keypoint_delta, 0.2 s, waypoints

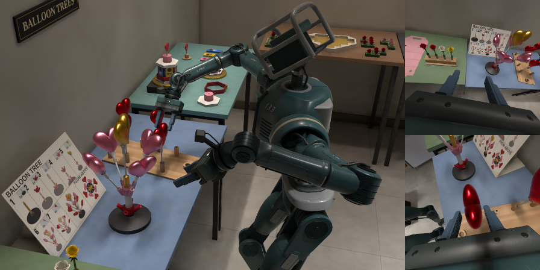R -159 990 1744, -27 75 -60, -91 0 41, 51. L -44 734 1029, -72 62 31, 39 0 92, 57. Base. Camera 1217, 0 51 86, 100 -1 0

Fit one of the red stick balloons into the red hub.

R494517487495500502503500499 B500500500
